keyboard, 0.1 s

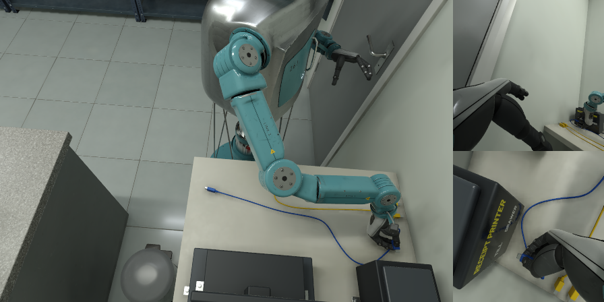R 532 878 190, 80 39 -45, -43 90 2, 3, tips 19 53 118, 22 71 127, 3 71 124. L 483 804 768, -3 30 -95, -84 51 19, 96, tips 15 12 123, 21 -106 124, 4 -106 125. Base. Camera 936, 2 87 49, 100 -3 0

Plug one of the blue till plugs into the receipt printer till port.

R> f1 s9 x3 middle 0 -2 -1
